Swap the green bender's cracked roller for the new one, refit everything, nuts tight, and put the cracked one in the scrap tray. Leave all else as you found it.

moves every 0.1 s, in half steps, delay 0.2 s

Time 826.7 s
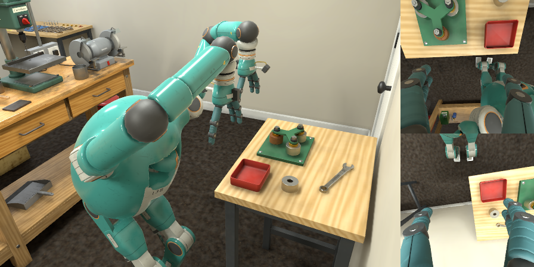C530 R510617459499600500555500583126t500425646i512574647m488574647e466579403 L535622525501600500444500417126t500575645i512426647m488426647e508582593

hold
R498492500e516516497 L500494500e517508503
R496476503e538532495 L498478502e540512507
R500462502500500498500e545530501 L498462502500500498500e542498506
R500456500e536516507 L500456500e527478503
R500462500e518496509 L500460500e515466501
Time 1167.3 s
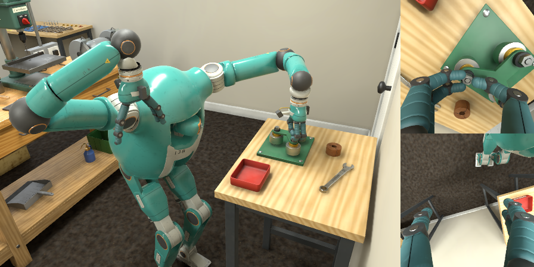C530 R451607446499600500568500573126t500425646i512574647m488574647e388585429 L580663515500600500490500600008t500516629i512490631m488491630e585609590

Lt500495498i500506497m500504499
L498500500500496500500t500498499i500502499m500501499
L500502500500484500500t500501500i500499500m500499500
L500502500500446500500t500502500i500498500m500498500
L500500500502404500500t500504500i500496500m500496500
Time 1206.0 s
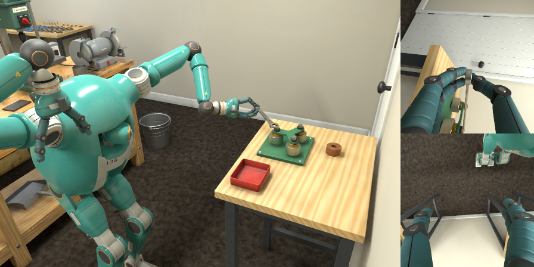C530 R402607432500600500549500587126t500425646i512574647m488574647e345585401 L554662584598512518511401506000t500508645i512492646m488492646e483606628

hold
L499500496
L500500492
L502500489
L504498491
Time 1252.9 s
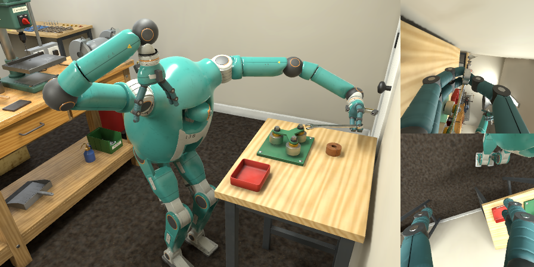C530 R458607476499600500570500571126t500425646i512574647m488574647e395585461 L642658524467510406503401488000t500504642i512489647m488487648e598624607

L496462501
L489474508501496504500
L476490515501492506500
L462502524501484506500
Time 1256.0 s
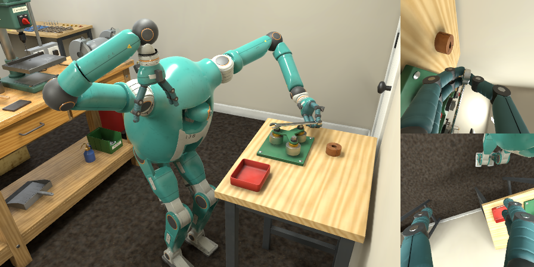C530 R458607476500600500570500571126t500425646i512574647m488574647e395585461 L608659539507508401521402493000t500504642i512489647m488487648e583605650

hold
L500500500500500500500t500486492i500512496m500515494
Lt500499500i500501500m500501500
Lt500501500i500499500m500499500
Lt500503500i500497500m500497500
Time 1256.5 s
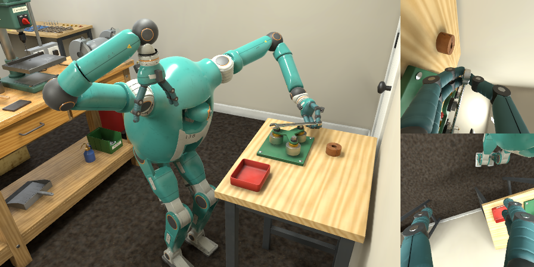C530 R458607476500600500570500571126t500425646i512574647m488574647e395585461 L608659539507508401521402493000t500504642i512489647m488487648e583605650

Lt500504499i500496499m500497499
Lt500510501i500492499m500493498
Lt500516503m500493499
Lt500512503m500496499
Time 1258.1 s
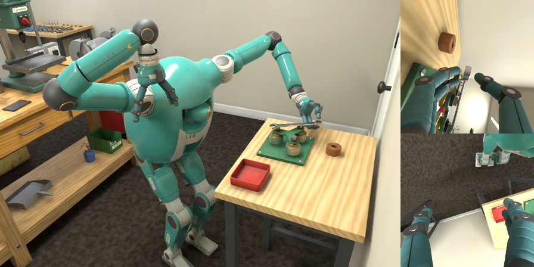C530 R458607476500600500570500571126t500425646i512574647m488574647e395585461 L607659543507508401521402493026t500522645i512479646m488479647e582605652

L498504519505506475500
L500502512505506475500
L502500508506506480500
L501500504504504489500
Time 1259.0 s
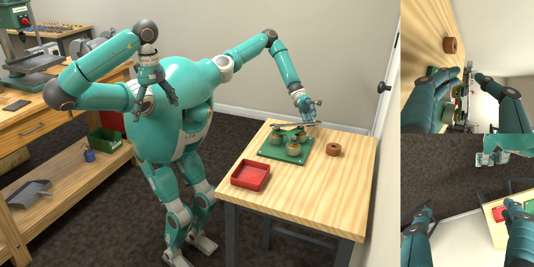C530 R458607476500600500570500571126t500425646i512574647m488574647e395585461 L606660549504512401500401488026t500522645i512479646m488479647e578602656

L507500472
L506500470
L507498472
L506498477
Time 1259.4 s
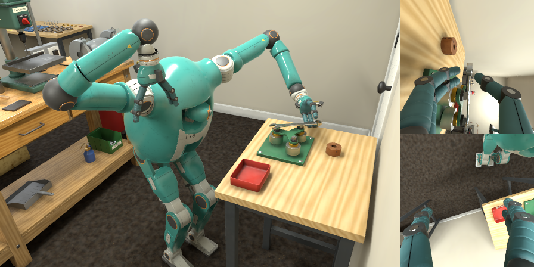C530 R458607476500600500570500571126t500425646i512574647m488574647e395585461 L607660545504512401500401488026t500522645i512479646m488479647e580603654

L503500485
hold
hold
hold
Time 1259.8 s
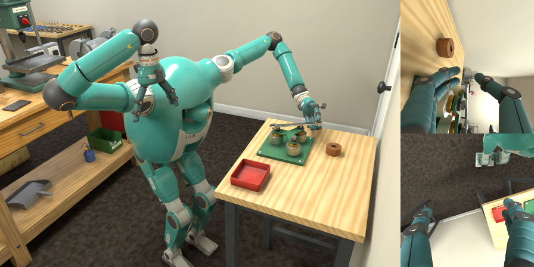C530 R458607476500600500570500571126t500425646i512574647m488574647e395585461 L608660540504512401500401488026t500522645i512479646m488479647e583605651

hold
hold
L500500502
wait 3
Lt500496500i500504500m500505500
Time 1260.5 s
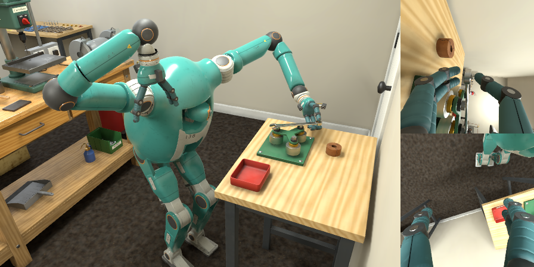C530 R458607476500600500570500571126t500425646i512574647m488574647e395585461 L608660540504512401500401488026t500522645i512479646m488479647e583605651

hold
Lt500496500i500504500m500505500
Lt500496500i500504500m500505500
Lt500496500i500504500m500505500
Lt500496500i500504500m500505500
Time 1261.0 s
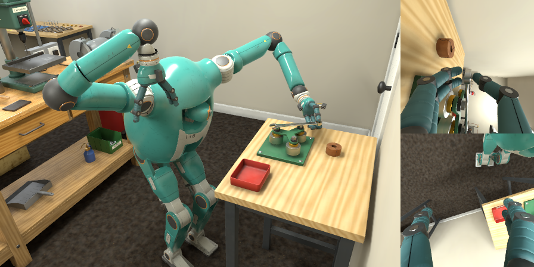C530 R458607476500600500570500571126t500425646i512574647m488574647e395585461 L608660540504512401500401488018t500518645i512483646m488483647e583605651

Lt500496500i500504500m500505500
Lt500496500i500504500m500505500
Lt500496500i500505500m500505500
Lt500496500i500505500m500501499
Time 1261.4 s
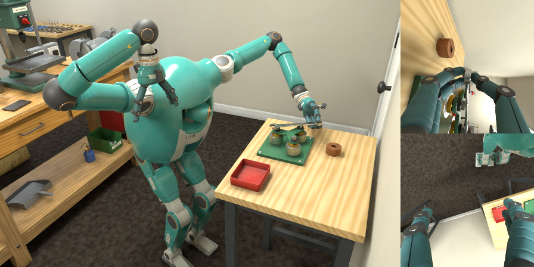C530 R458607476500600500570500571126t500425646i512574647m488574647e395585461 L608660540504512401500401488008t500513645i512488646m488489647e583605651

L500500500t500496500i500505500m500500499
Lt500495497i500504498m500506497
Lt500483491i500513493m500517493
Lt500474483i500522487m500524488
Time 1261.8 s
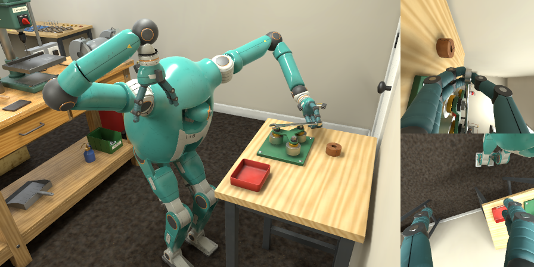C530 R458607476500600500570500571126t500425646i512574647m488574647e395585461 L608660540504512401500401488003t500510646i512490648m488490647e583605651

Lt500473482i500524487m500525487
Lt500477487i500519491m500520490
Lt500478488i500518491
Lt500476485i500520489m500522489
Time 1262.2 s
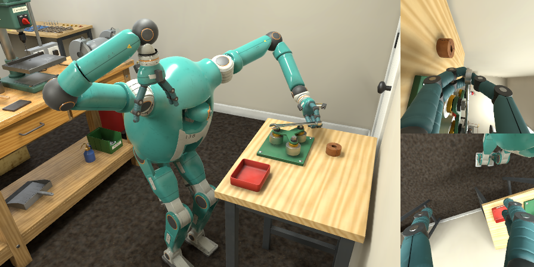C530 R458607476500600500570500571126t500425646i512574647m488574647e395585461 L608660540504512401500401488000t500508644i512492646m488492646e583605651

Lt500476486i500520490
L500496500t500481490i500516492m500517492
L500486500t500478488i500518491m500520491
L503478504500498498500t500479488m500519491
L505478507500496500500t500480489i500517492
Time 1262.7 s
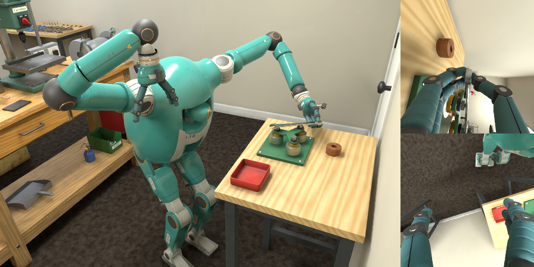C530 R458607476500600500570500571126t500425646i512574647m488574647e395585461 L608660540504512401500401488000t500508644i512492646m488492646e583605651

L511484516500492502500t500477486i500519490m500522488
L520494529500486502500t500474484i500521489m500525487
L524500542498480502500t500473483i500522488m500525486
L531502553498474502500
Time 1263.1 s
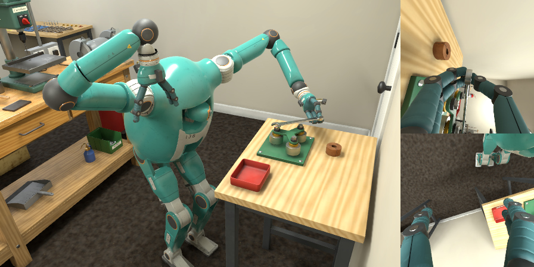C530 R458607476500600500570500571126t500425646i512574647m488574647e395585461 L610656543509513401500401487000t500508644i512492646m488492647e580603654

L533502557500472502500
L529502557500472500500e471496530
L527504558498470500500
L527502556498470502500
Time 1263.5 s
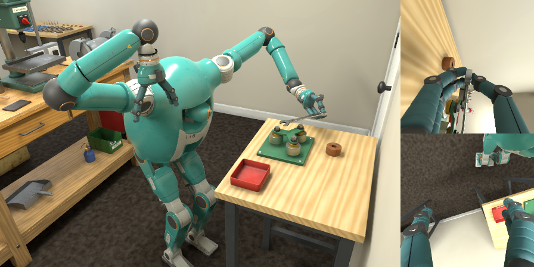C530 R458607476500600500570500571126t500425646i512574647m488574647e395585461 L618656554527513405504401488000t500508644i512492646m488492646e575600659

L525504556501470504500
L521502555498470502500
L518506550498472500500
L516508542498474500500
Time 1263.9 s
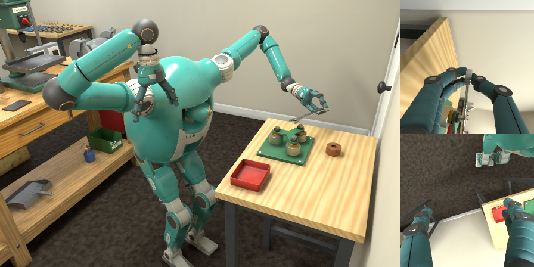C530 R458607476500600500570500571126t500425646i512574647m488574647e395585461 L624657566548513413507401490000t500508644i512492646m488492646e569599665

L512506532498480502500
L507504523498486502500
L505502513500492500500
hold
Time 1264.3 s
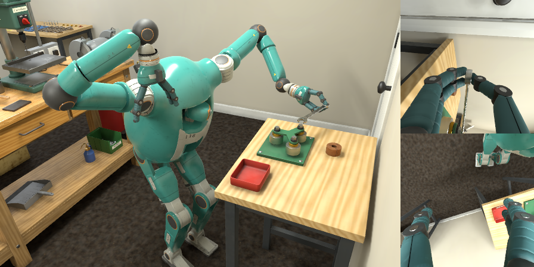C530 R458607476500600500570500571126t500425646i512574647m488574647e395585461 L628658575563512423509401492000t500508644i512492646m488492646e566599667

hold
L500498500498500500500
hold
hold
L497502496498500502500
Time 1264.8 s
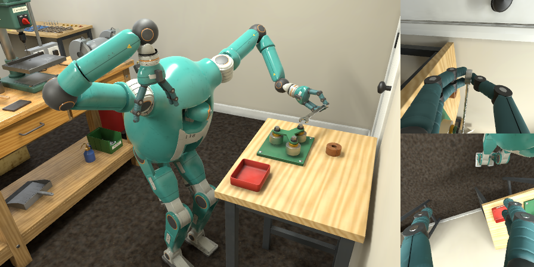C530 R458607476500600500570500571126t500425646i512574647m488574647e395585461 L628658577565512425509401492000t500508644i512492646m488492646e565598667

L495502495499500504500
L495504495
L497506496
L497508496
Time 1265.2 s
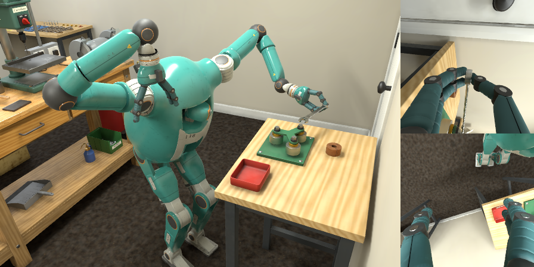C530 R458607476500600500570500571126t500425646i512574647m488574647e395585461 L628659576565513425511401493000t500508644i512492646m488492646e566599667

L497506496
L495504495
L495504493
L497504493
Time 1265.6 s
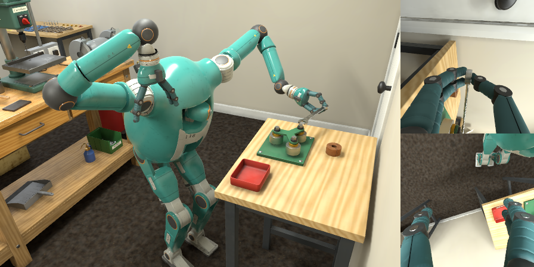C530 R458607476500600500570500571126t500425646i512574647m488574647e395585461 L627660575565513425511401493000t500508644i512492646m488492646e567599666

L497502493
L495500495
L495500495
L497500496
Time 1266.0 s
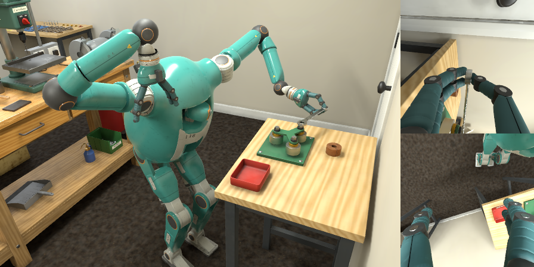C530 R458607476500600500570500571126t500425646i512574647m488574647e395585461 L626661574564513425511401493000t500508644i512492646m488492646e568599665

hold
hold
L495500497
L493500495
L493500493
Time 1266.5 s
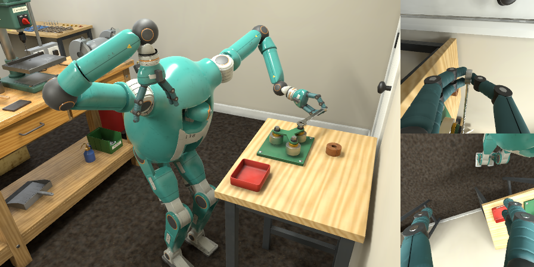C530 R458607476500600500570500571126t500425646i512574647m488574647e395585461 L626661573565513425511401493000t500508644i512492646m488492646e569599665

L494500491
L494500491
L497500493500502500500
L502498491500504500500
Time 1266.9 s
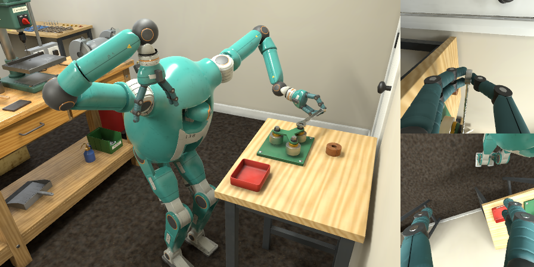C530 R458607476500600500570500571126t500425646i512574647m488574647e395585461 L624661572565513425511401493000t500508644i512492646m488492646e569600664

L508498490500508502500
L517498484498514502500
L522498477498520500500
L528500468500524500500
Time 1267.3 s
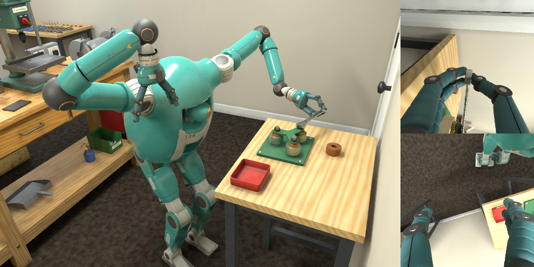C530 R458607476500600500570500571126t500425646i512574647m488574647e395585461 L625661570562513423511401492000t500508644i512492646m488492646e570600664

L533498461500526500500
L536498454500528500500
L533498451500528502500
L531498449500528502500
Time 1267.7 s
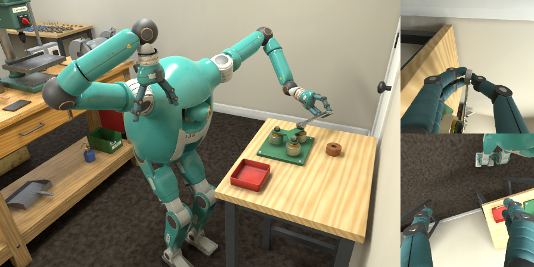C530 R458607477500600500570500571126t500425646i512574647m488574647e395585461 L629661564548512413509401491000t500508644i512492646m488491646e574601660

L527498452500528502500
L520498466
L510498480500504502500t500474484m500526485
hold
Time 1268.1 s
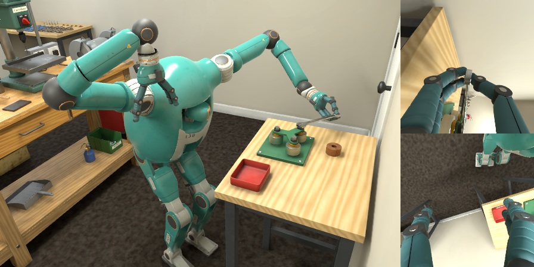C530 R458607477500600500570500571126t500425646i512574647m488574647e395585461 L634661555527513405506401488000t500508644i512492646m488491647e581604653

hold
L510500478498504502500
L514498467498506502500
L512498469500504500500
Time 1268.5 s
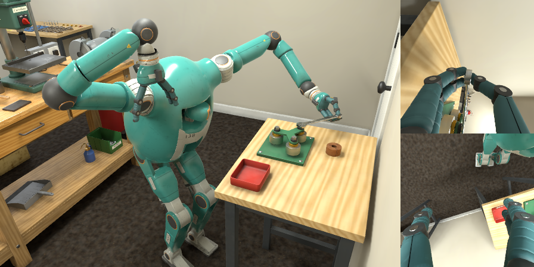C530 R458607477500600500570500571126t500425646i512574647m488574647e395585461 L634661554525513404506401488000t500508644i512492646m488491646e582604652

hold
hold
hold
L510498476500508502500
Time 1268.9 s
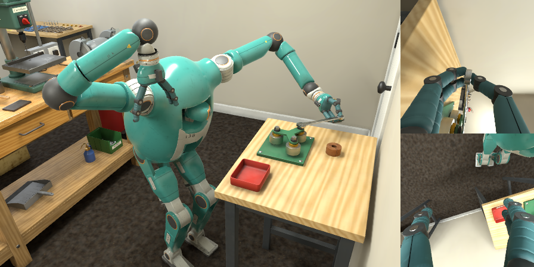C530 R458607477500600500570500571126t500425646i512574647m488574647e395585461 L635661551522513403505401488000t500508644i512492646m488491646e584605649

L514498465500514502500
L512498469500510502500
Lt500474483m500525486
hold
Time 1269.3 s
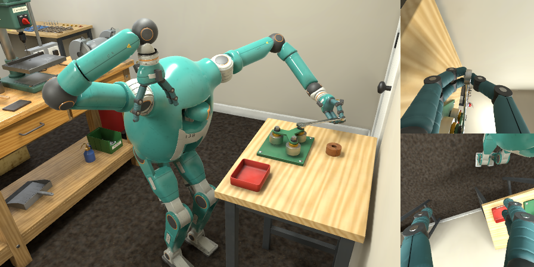C530 R458607477500600500570500571126t500425646i512574647m488574647e395585461 L636662548515513402505401488000t500508644i512492646m488491646e586606647

L506498487
L505498485500500502500
L510498476500506502500
L510496466498510502500
L508496470
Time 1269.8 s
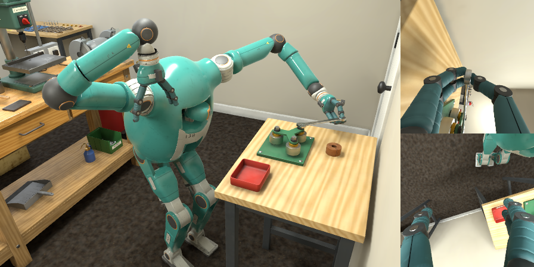C530 R458607477500600500570500571126t500425646i512574647m488574647e395585461 L636662548514513402505401487000t500508643i512491646m488491646e586607646

hold
L505496485
hold
L507498482500500502500
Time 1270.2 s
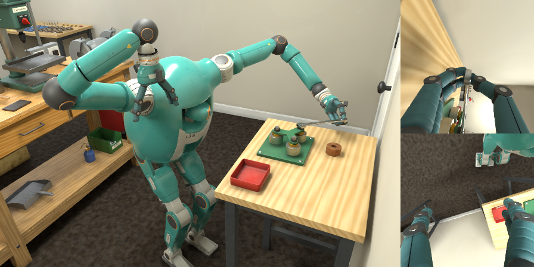C530 R458607477500600500570500571126t500425646i512574647m488574647e395585461 L636662545509513401504401488000t500507643i512491646m488491647e588608643

L507496474500506502500e510496476
L508496466500510500500e516502466
L508496468500508500500
hold
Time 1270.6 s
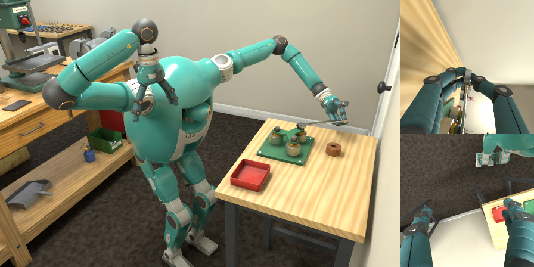C530 R458607477500600500570500571126t500425646i512574647m488574647e395585461 L636662544507513401504401487000t500507643i512491646m488491647e589608641

L505496485
hold
L505498483
L505496475500506502500
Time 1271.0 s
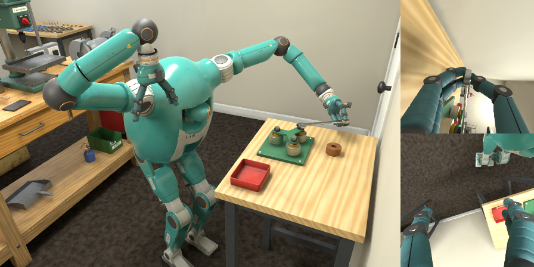C530 R458607477500600500570500571126t500425646i512574647m488574647e395585461 L637662542503513401503401487000t500507643i512491646m488491647e590608639

L508496466500512502500
L506498468
L504498477500502502500
hold
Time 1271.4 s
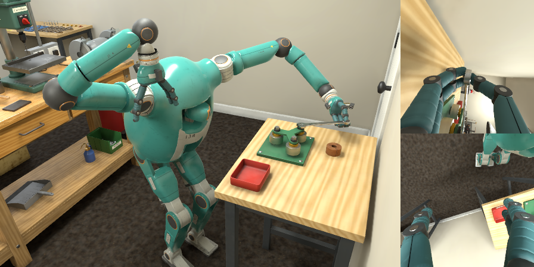C530 R458607477500600500570500571126t500425646i512574647m488574647e395585461 L637662540497513401502401487000t500507643i512491646m488491647e591609636

hold
L505496473498504502500
L503496465498508502500
L504496467500506502500
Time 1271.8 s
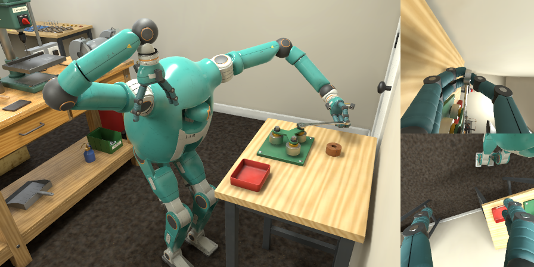C530 R458607477500600500570500571126t500425646i512574647m488574647e395585461 L637662539496513401502401487000t500507643i512491646m488491647e592609635

hold
hold
hold
L503498473500504502500
L503496465500510502500
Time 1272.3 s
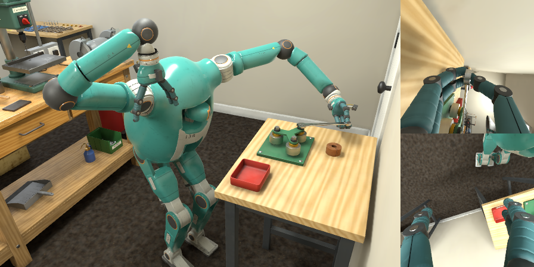C530 R458607477500600500570500571126t500425646i512574647m488574647e395585461 L637661537492513401502401487000t500507643i512491646m488490647e593610632

L502496467
hold
hold
hold
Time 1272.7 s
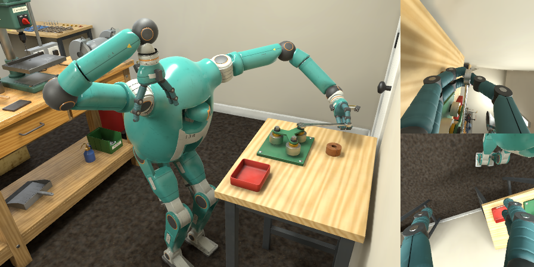C530 R458607477500600500570500571126t500425646i512574647m488574647e395585461 L637662535487513402501401486000t500507643i512491646m488490647e594611628

L501498471500504502500
L499498465500508502500
L500498467
hold
hold
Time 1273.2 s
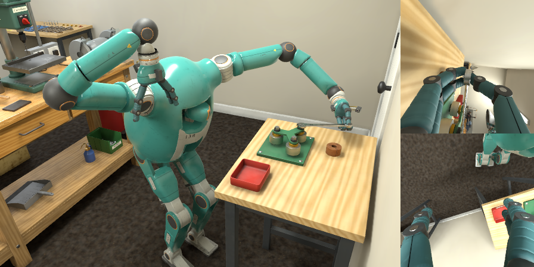C530 R458607477500600500570500571126t500425646i512574647m488574647e395585461 L636662533484513402501401486000t500507643i512491646m488490647e595612626

hold
L501496471500504502500
L499496465500508502500
L498496468
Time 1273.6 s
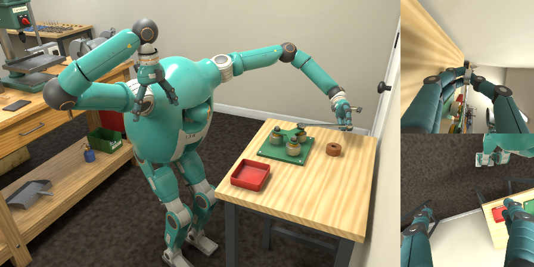C530 R458607477500600500570500571126t500425646i512574647m488574647e395585461 L636662533483513402501401486000t500507643i512491646m488490647e595612625

hold
hold
L498496470
L498496468
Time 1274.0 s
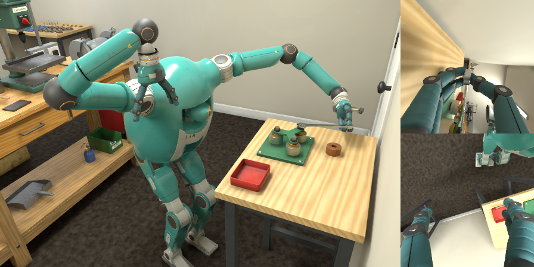C530 R458607477500600500570500571126t500425646i512574647m488574647e395585461 L636662532480513403500401486000t500507643i512491646m488490647e596613623

L498496470
hold
hold
L500496469500506500500
